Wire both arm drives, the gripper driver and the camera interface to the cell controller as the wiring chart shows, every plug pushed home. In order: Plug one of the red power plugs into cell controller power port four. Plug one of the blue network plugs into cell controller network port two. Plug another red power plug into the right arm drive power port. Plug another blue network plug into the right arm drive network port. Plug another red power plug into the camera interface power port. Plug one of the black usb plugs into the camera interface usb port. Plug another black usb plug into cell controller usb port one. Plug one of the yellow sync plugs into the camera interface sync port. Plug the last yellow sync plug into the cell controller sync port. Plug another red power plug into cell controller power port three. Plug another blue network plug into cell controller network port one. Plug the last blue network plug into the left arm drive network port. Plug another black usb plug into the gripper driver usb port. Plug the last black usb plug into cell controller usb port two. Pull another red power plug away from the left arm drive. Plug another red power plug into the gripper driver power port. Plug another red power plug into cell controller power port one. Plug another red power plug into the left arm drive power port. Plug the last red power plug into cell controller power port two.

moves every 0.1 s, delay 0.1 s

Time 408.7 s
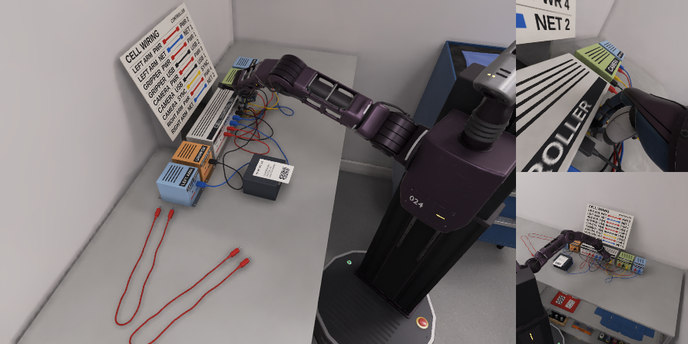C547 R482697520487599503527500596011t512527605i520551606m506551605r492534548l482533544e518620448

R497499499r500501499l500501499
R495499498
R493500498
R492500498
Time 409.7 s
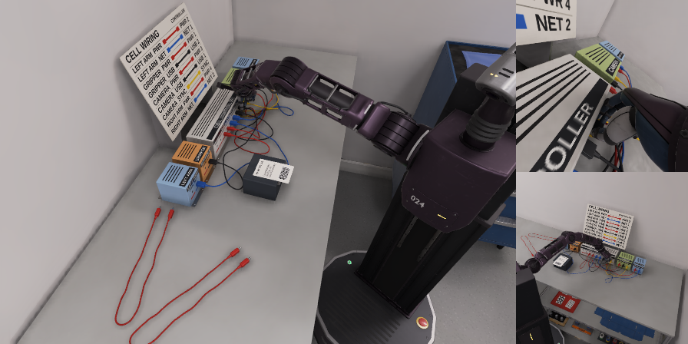C547 R481697521488599503528500596011t510527605i521551606m505551605r492536547l481535543e518623449

R499500498
R499499498
hold
hold
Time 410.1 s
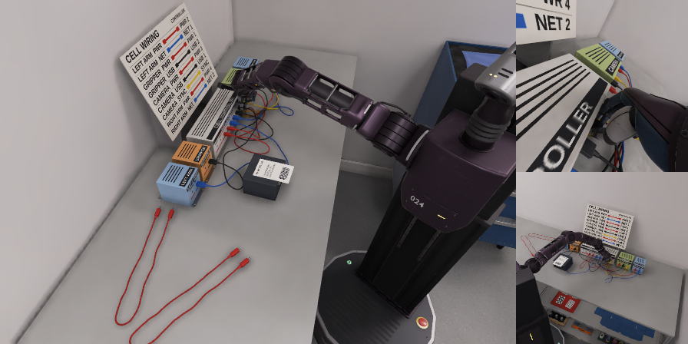C547 R482697521487599503527500596011t512527605i522551606m506551605r492536547l481535543e518622448

Rt505519493i497488496m499491496
R497498497t502507498i499496499m500497499
R497497497t500499500i500501500m500501500
R498494497t500497500i500503500m500503500
R500488497t500495500i500505500m500505500
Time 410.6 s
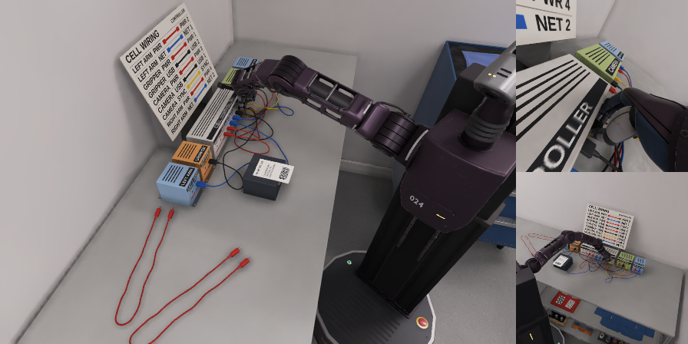C547 R481696520487599503527500596015t511525605i522553607m506554606r492536547l481535543e518621448

R503483497t501494500i500507499m500506500r500500501l500499503
R508481496t501497500i499504499m500504500r500498505
R511482496m500501500r500499504l501498505
R509488497i499499500l500499502
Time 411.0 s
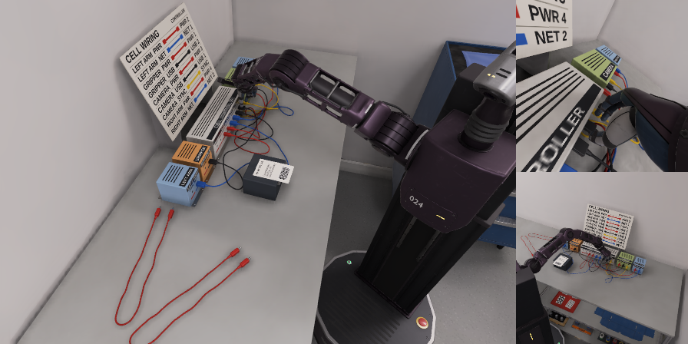C547 R483690519487599503526500596025t512521605i521558606m506558606r492534551l482534546e519614446

Ri499499500r500498503l500500501
R501499499m500499500r500498503l500500501
hold
Rr500501502l501499503
